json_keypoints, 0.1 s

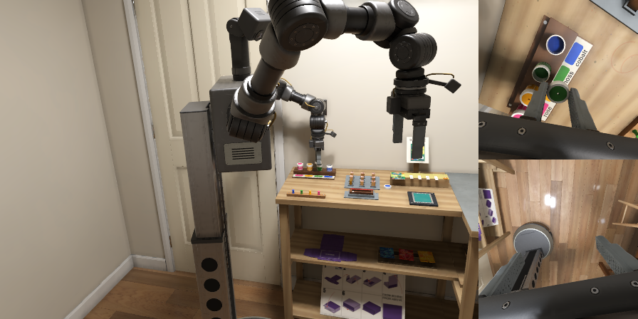R 440 -455 1334, 0 0 -100, 0 -100 0, 110. L 386 581 940, 0 -1 -100, -1 -100 1, 32. Base. Camera 117 -1307 1611, -7 94 -32, 100 5 -8
{"right": {"points": [439.5, -455.3, 1454.4, 439.5, -390.4, 1334.4, 439.6, -520.4, 1334.5]}, "left": {"points": [385.8, 582.2, 1060.3, 385.7, 555.3, 940.5, 386.5, 607.6, 940.2]}, "base": [0.0, 0.0, 0.000]}

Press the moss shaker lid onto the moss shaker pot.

{"right": {"points": [439.8, -455.7, 1454.2, 439.8, -390.8, 1334.2, 439.9, -520.8, 1334.2]}, "left": {"points": [394.7, 608.3, 1071.1, 394.7, 589.3, 951.2, 395.2, 626.9, 951.1]}, "base": [-0.1, 0.0, 0.000]}
